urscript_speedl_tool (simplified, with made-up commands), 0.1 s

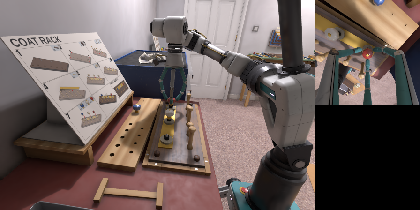R 72 289 686, 0 100 0, 13 0 99, 42, tips 0 -28 200, 23 14 199, -23 14 200. Base. Camera 362, 1 42 91, 100 -3 0

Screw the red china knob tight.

speedl(in_tool([0.000, 0.005, -0.003, 0.00, 0.00, -2.08]), a=5)
rq_move(194)
set_thumb([0.000, 0.000, 0.000])
set_index([0.000, 0.000, 0.000])
set_middle([0.000, 0.000, 0.000])
set_base([0.000, 0.000, 0.00])
